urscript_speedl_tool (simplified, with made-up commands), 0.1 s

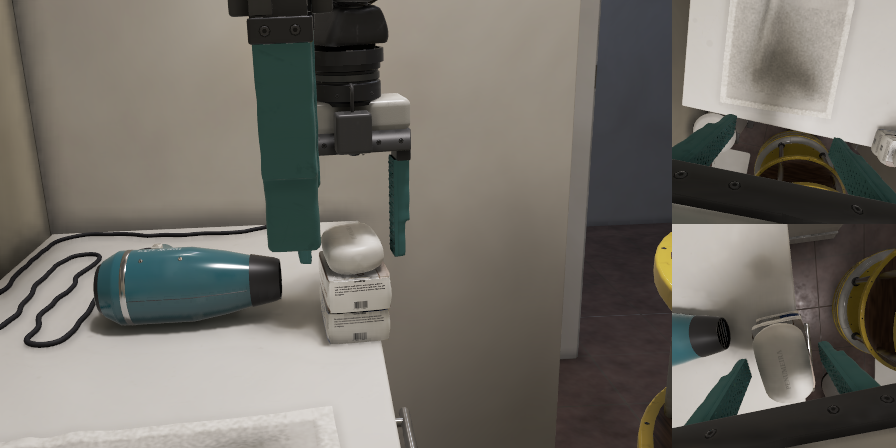R 6 229 671, 0 100 1, 99 0 13, 81. L -26 101 387, 0 100 0, -2 0 100, 110. Camera 314, -1 29 96, 100 4 0

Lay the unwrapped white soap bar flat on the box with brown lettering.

right: speedl(in_tool([0.001, 0.000, -0.090, 0.00, 0.00, 0.00]), a=5)
right: rq_move(68)
left: speedl(in_tool([0.000, 0.000, 0.000, 0.00, 0.00, 0.00]), a=5)
left: rq_move(0)
